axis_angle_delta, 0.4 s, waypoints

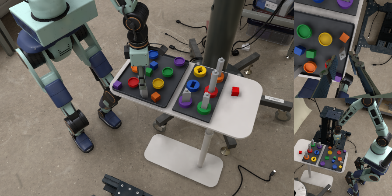R 441 84 801, 0 0 -100, 72 -70 0, 34. Base. Camera 933 -329 1519, -46 40 -79, 71 70 -6

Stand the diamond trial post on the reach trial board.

position: 0.0 0.1 -4.2; rotation: 0.00 0.03 -1.00 0.8
base: 0.0 0.0 0.0
